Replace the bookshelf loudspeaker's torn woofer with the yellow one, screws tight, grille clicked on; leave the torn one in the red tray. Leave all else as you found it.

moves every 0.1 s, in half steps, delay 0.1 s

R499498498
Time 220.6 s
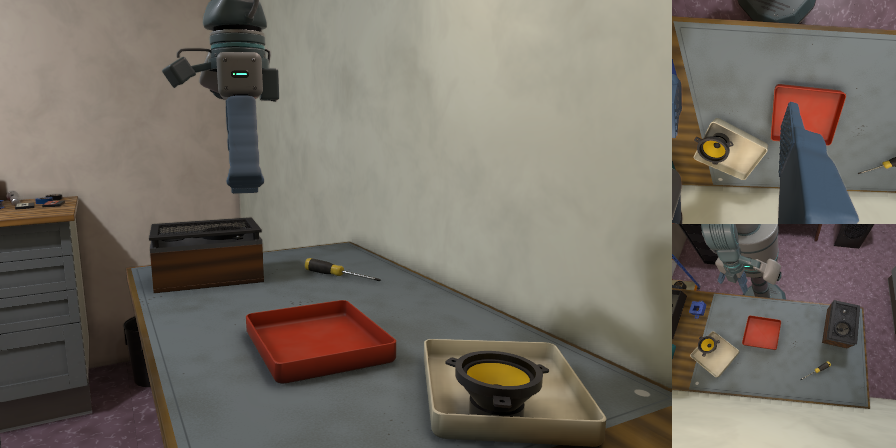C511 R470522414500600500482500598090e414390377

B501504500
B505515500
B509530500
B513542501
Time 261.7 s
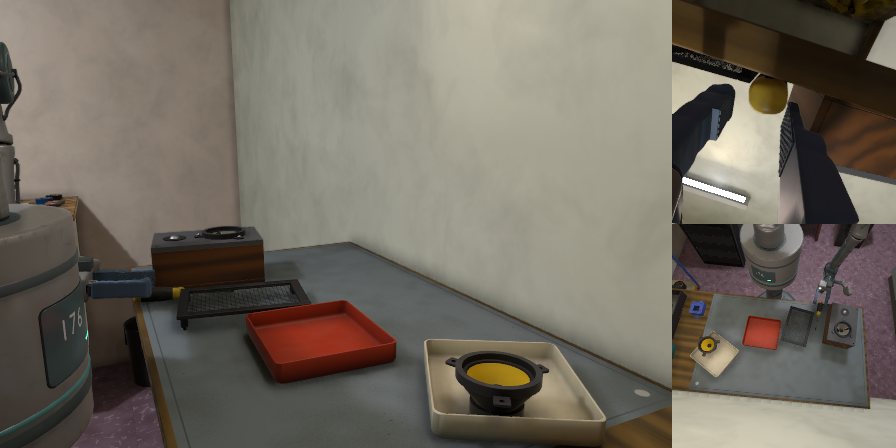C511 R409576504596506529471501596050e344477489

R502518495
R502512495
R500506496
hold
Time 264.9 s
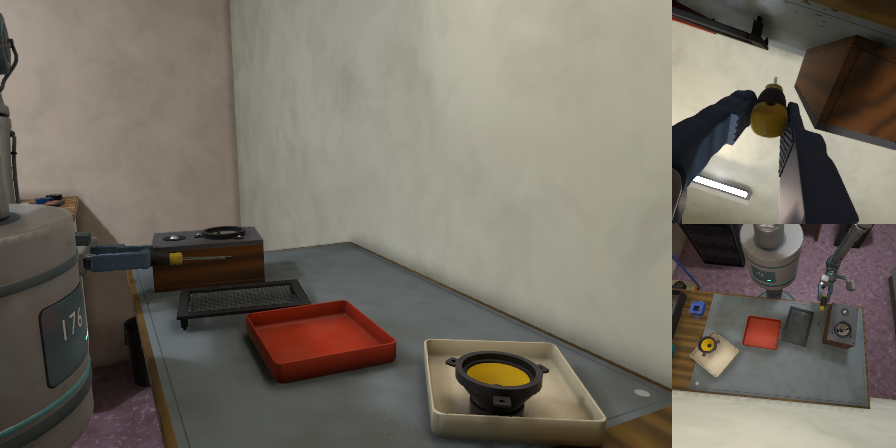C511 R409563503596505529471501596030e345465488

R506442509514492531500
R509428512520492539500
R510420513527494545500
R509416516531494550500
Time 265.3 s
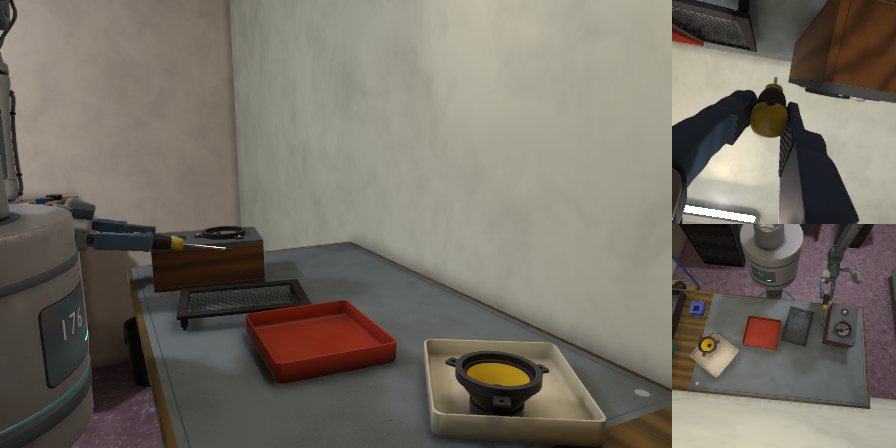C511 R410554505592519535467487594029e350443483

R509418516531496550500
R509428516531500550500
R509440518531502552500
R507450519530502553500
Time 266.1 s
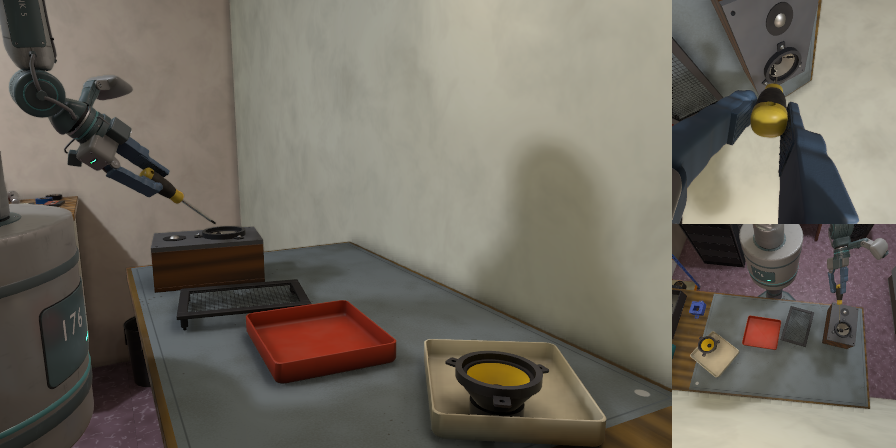C511 R414525513554563555506431572029e381395447

R507464523516516556500
R505468524513520555500
R506472521511526554500
R507478519505530552500
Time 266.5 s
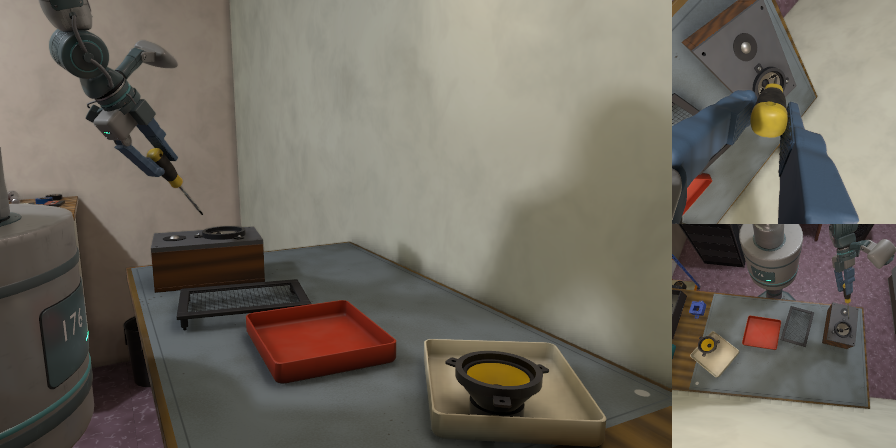C511 R416518519531574559544434560029e390389433

R509480516500534549500
R509482516498536548500
R509480516496534549500
R509480516493534548500
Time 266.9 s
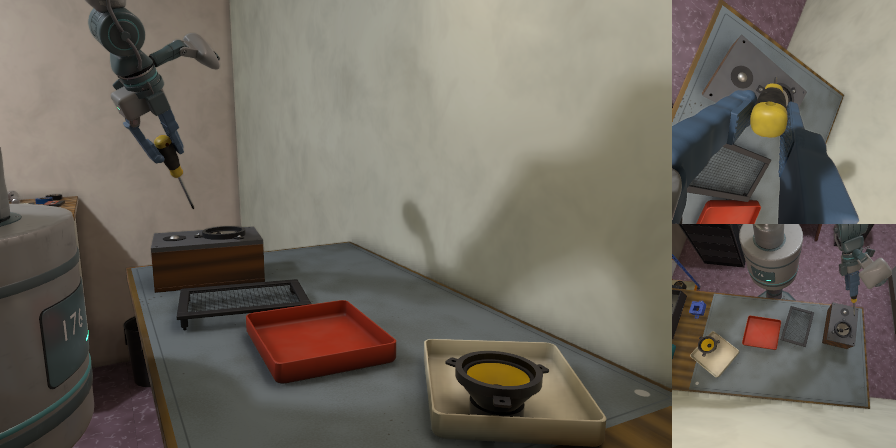C511 R419514523515583554579458544029e394388429

R512478515487532542500
R516476513478530537500
R518474512471524529500
R521470515462516517500
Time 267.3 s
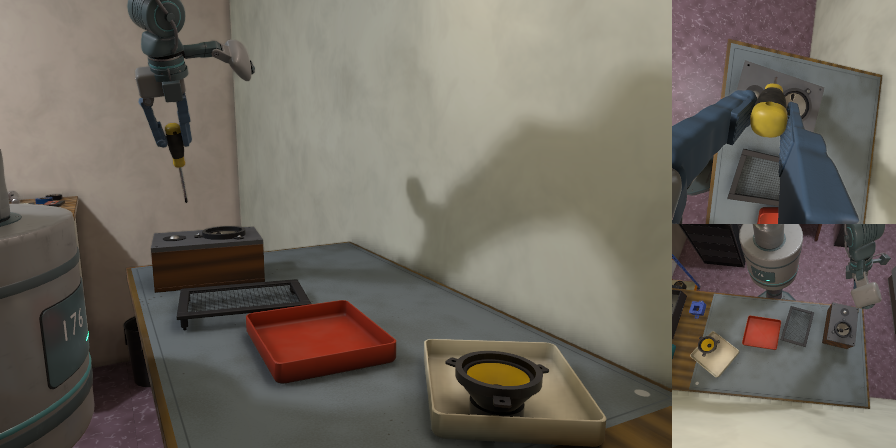C511 R422510526498590543596491525029e399389432

R520476513457510504500
R520488512457506495500
R514504509464504491500
R511522506474504489500
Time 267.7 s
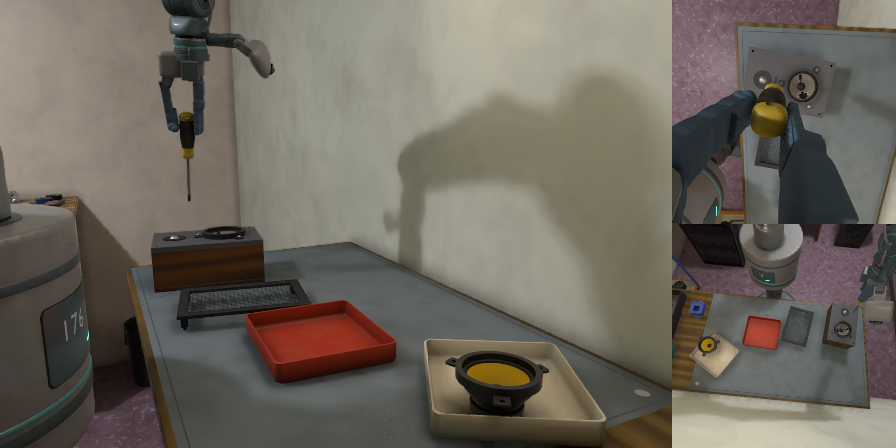C511 R426506530494598518599503517029e402395443

R505538502484504491500
R501546497
R499542496
R499532496
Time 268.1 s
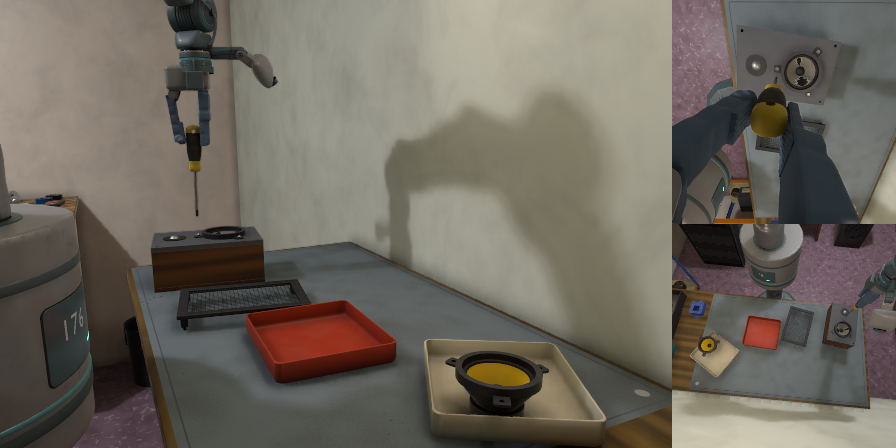C511 R429513531501600500599499513029e403401453

R499518498
hold
R497498497
hold
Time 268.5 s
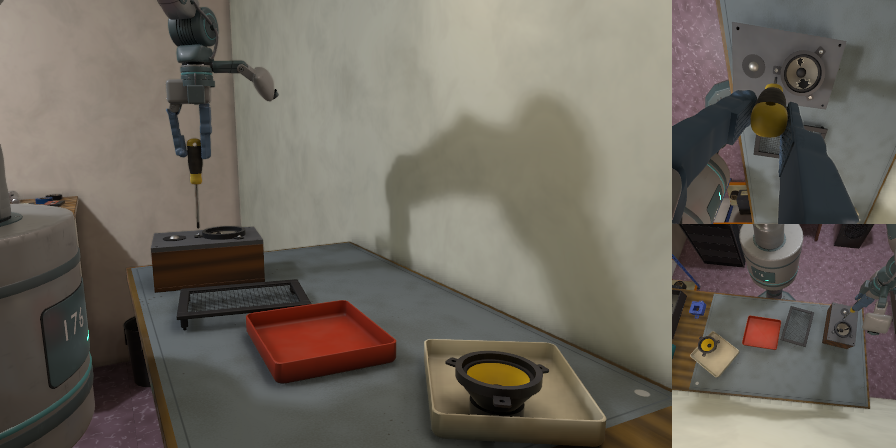C511 R429519531501600500599499513029e404403455

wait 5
R497496497
hold
hold
hold
R500500494
R500506489
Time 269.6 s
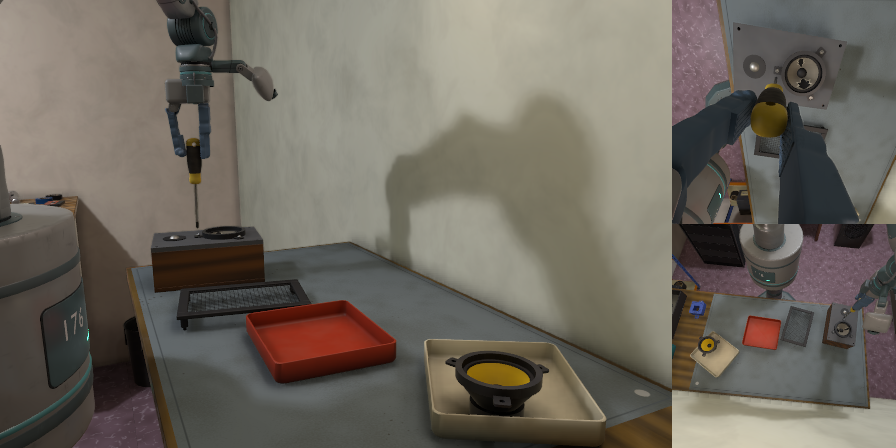C511 R429518531501600500599499513029e404402455

R500508489
R499510492
R498510494
R499508496
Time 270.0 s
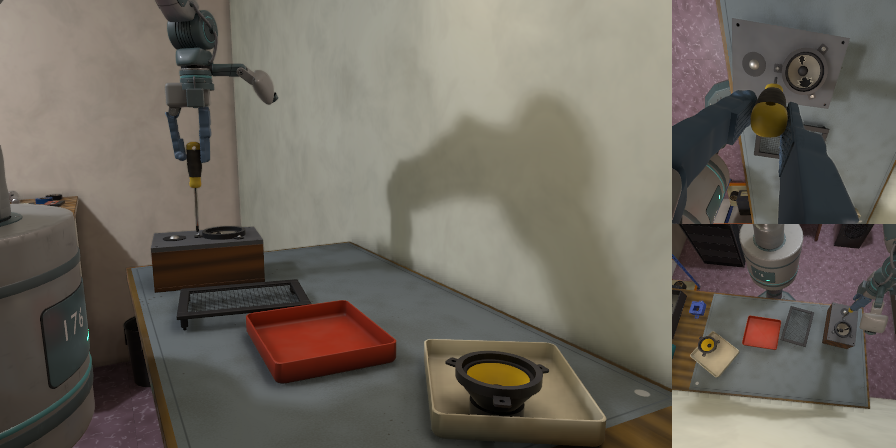C511 R429521530501600500599499513029e404403455

hold
hold
hold
R497498497
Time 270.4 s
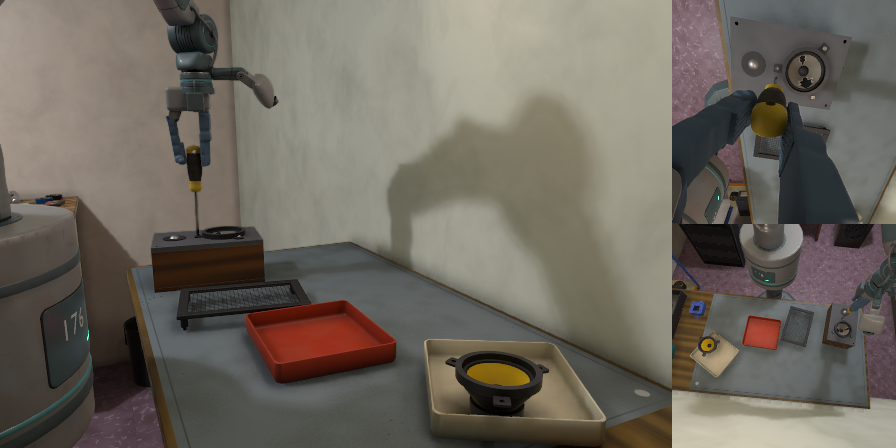C511 R429522530501600500599499513029e404403456

R497500497
R499504496
R499504498
R499504498
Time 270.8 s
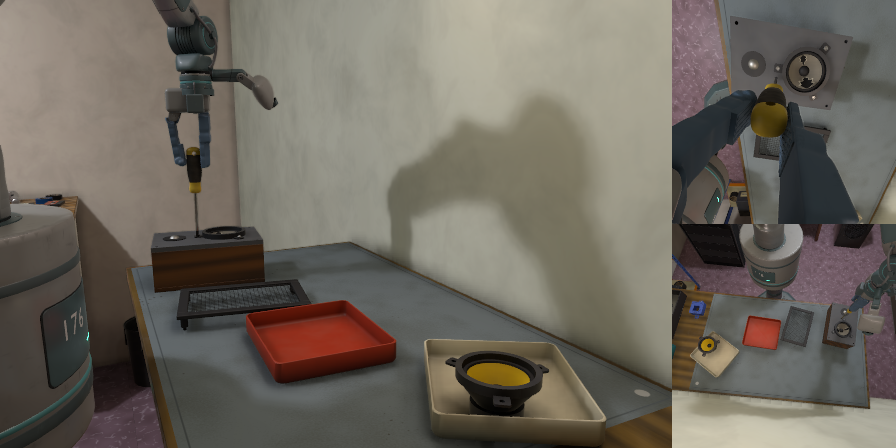C511 R429523529501600500599499514029e404403456

R497504499500500500500
R499496496
hold
hold
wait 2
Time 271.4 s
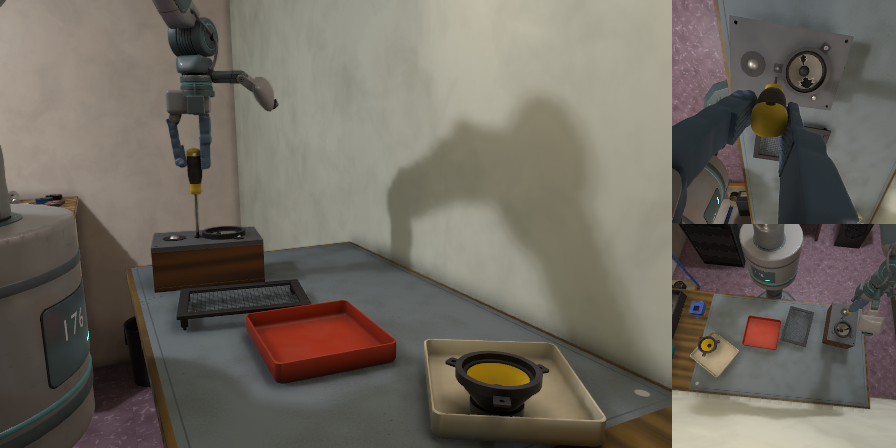C511 R429524529500600500599500514029e405404456

hold
R497496499
R496490500
R496484501
R495482509
R495486515
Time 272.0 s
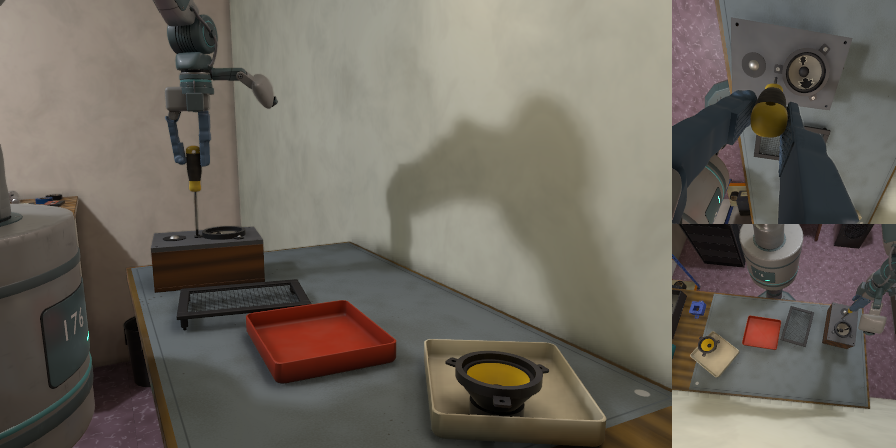C511 R429522530500600500599500513029e404403456

R494492517
R495498515
R497498508
R498496501501500502500
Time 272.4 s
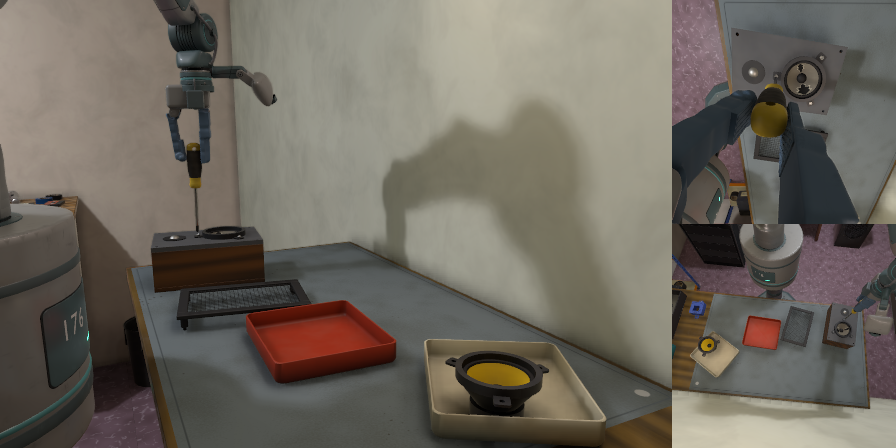C511 R428521534500600500599500514029e404405458

R497496497
hold
hold
hold
R501500497
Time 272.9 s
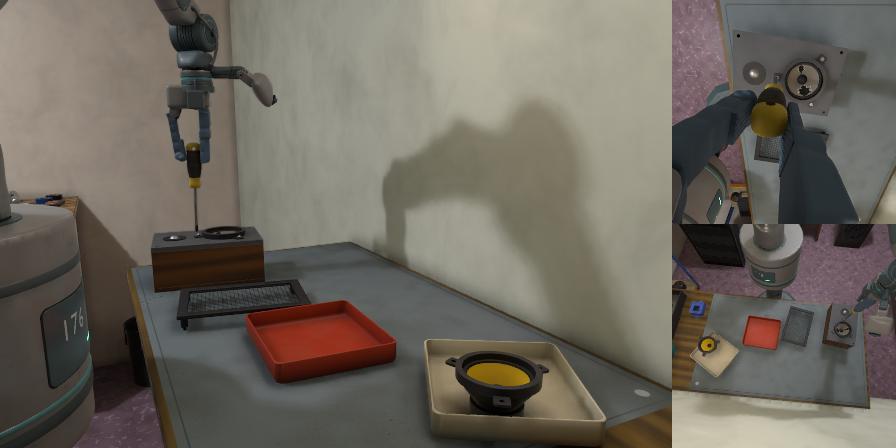C511 R428521534500600500599500513029e404405458

R503502497
R501502497
R499502496
R499504496
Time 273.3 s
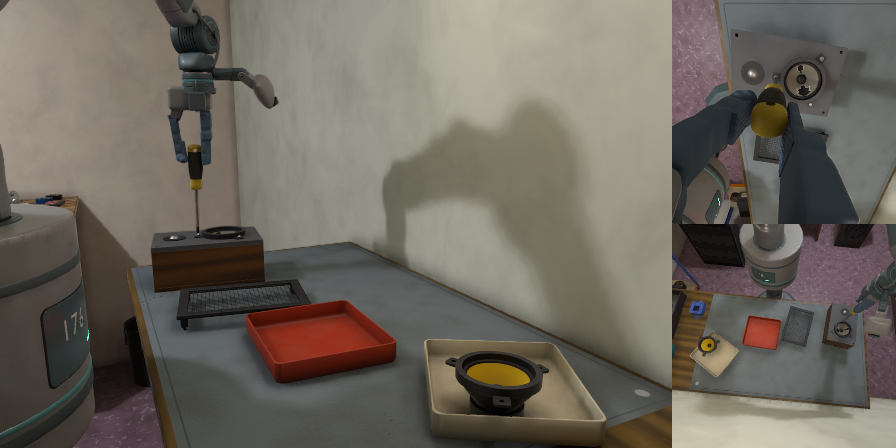C511 R428522534500600500599500513029e405405458

R499506496
hold
hold
R499502503499464498500
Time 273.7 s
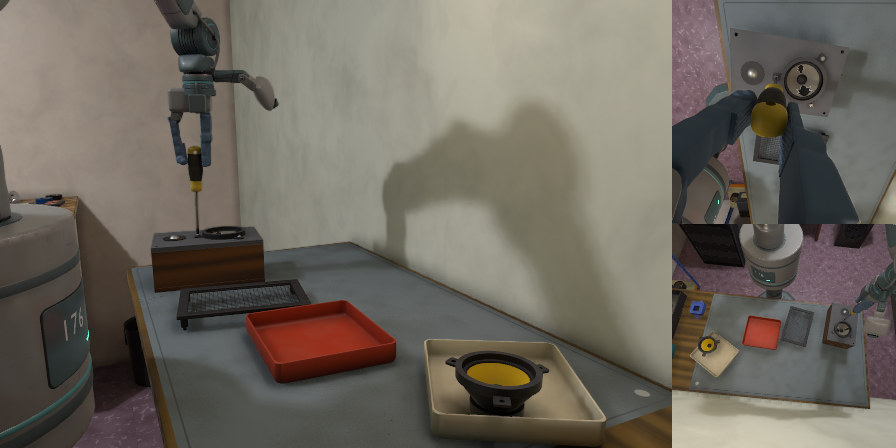C511 R428523534499600500599501514029e405405459

R497504510499428498500
R496504512500414500500
R494504511502412499500
R491504510502412499500
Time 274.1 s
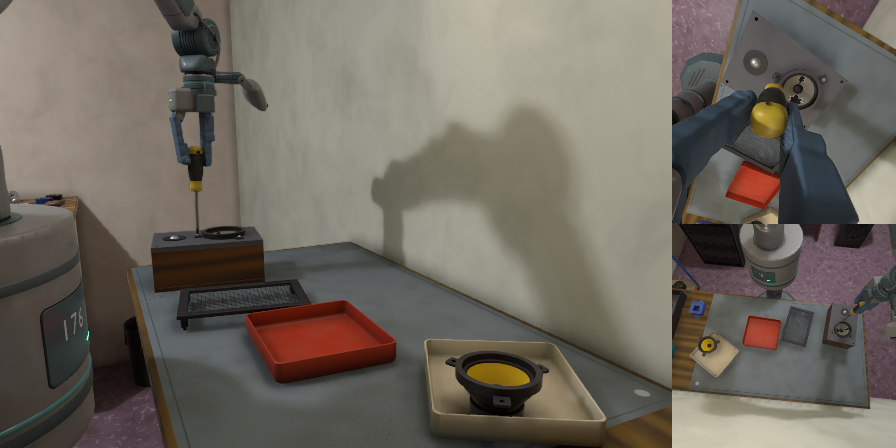C511 R428523537500600499580501560029e405407461

R488504509502414499500
R488504507501414502500
R487504505501414502500
R484504502501414502500
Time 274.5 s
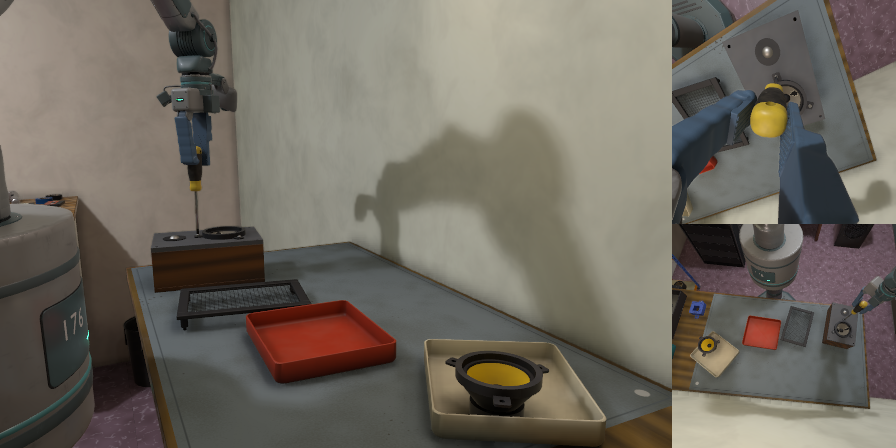C511 R426523539500600500526500597029e404408462

R483504500501420502500
R488504498501450502500
R494504496501482502500
hold
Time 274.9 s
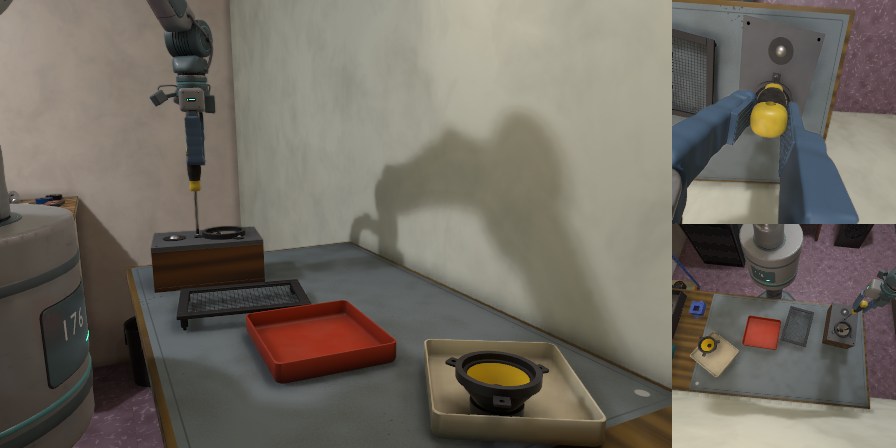C511 R424523540500600500480500598029e403408462

hold
R489502494500454500500
R480502493500410500500
R478500489498394501500
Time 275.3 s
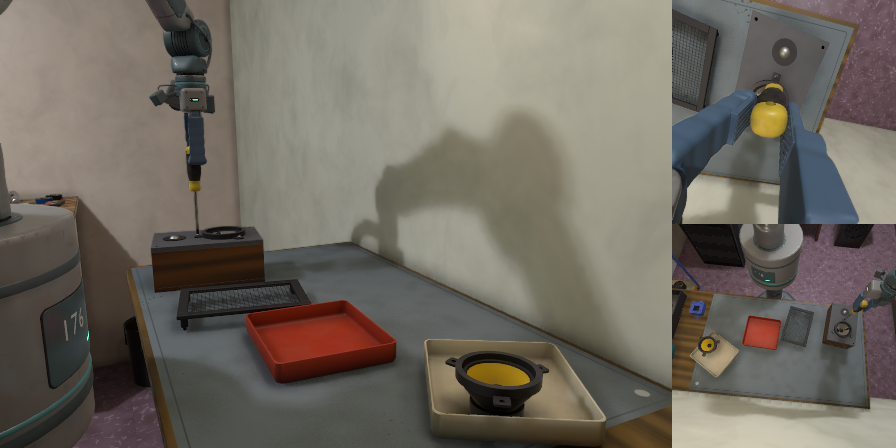C511 R423523540500600501457499590029e402408462

R481500486498394501500
R486500482498394501500
R487500479498394501500
R492502480497394499500
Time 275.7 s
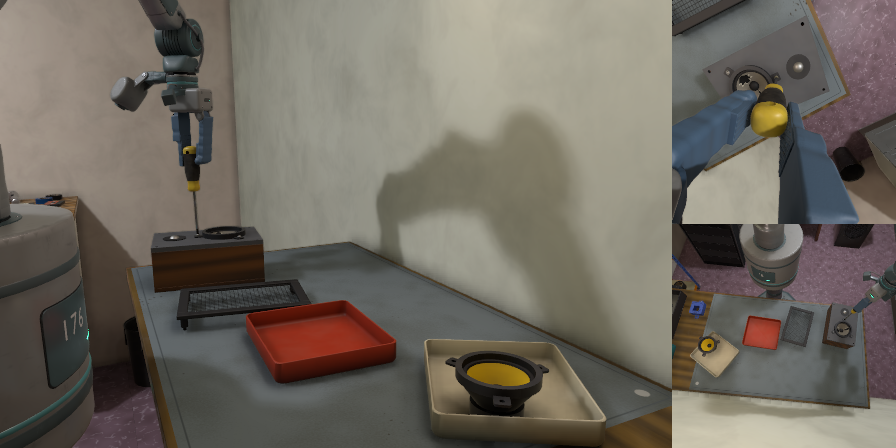C511 R419523538500600502405499532029e401406460

R496502478497394499500
R500502478497394499500
R503502480497394497500
R505502481499394496500
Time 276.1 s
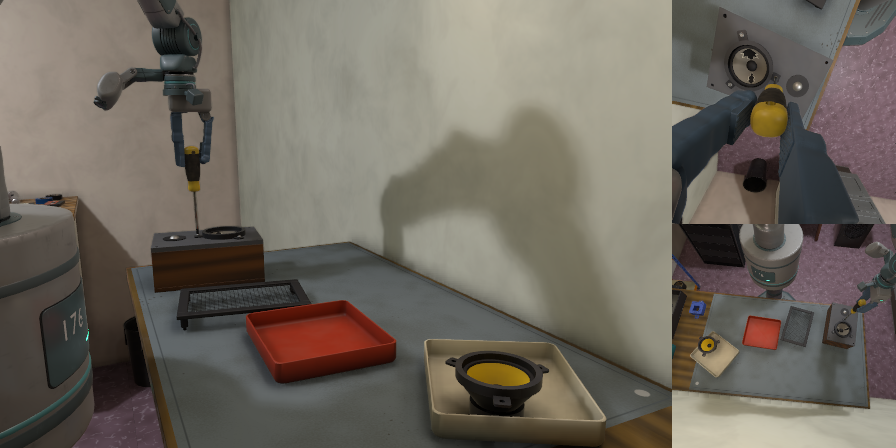C511 R419523534499600501411499454029e401404458

R508502482499394498500
R513500484499394498500
R515502488499394498500
R515502490501394497500
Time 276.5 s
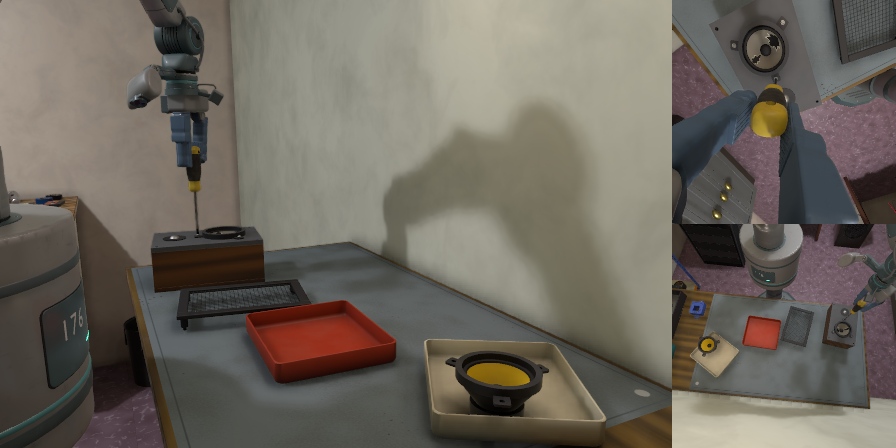C511 R421523531499600500472500404029e401403457

R515502494501394497500
R516500498501394497500
R515500500501394497500
R514502503501394497500
